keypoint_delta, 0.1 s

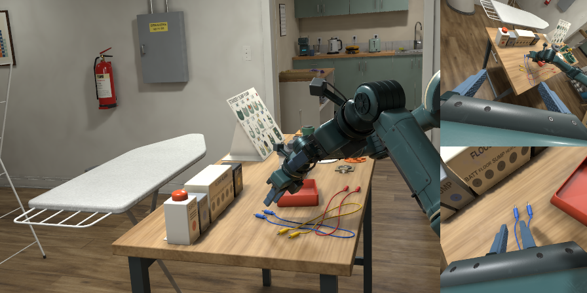R 115 494 1427, -44 79 43, 69 0 72, 26. L 169 241 965, -34 54 77, 80 -26 54, 110. Base. Camera 1415, -2 22 97, 100 7 0

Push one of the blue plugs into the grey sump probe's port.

R498503503 B500500500
